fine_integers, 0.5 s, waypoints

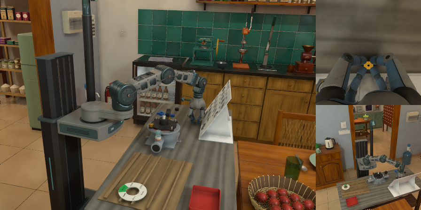R 536 445 20, -1 0 -100, 63 77 -1, 20, tips 0 -19 156, 20 0 156, 0 20 156, -19 0 156. Base. Camera 816 -1187 705, -30 89 -34, 94 33 3
53632,44491,1966,-10573,-29530,81,1994,0,-1917,15602,1964,0,15612,0,1977,15617,-1938,0,15605,0,0,0

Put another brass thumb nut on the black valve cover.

53652,44531,5219,-10571,-29531,79,540,0,-685,15004,26,0,14604,0,-16,14542,-10,0,14599,0,3,0
